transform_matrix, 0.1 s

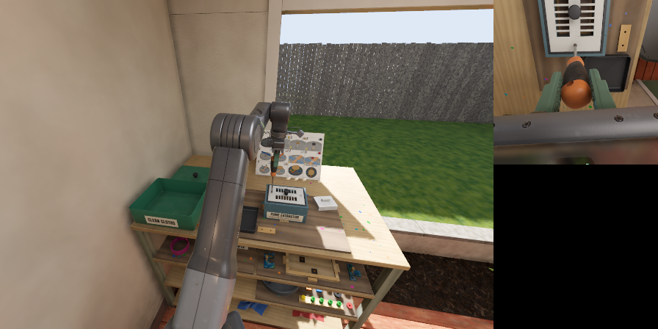R 523 -472 1144, 0 2 -100, -86 51 1, 33. Camera -87 -41 1577, 77 -37 -52, -43 -90 0
matrix: -0.511 -0.860 -0.002 0.523 -0.860 0.511 0.019 -0.472 -0.016 0.011 -1.000 1.144; gripper: 0.033

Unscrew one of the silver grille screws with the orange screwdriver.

matrix: -0.012 -1.000 -0.012 0.526 -1.000 0.012 0.017 -0.472 -0.017 0.012 -1.000 1.142; gripper: 0.023
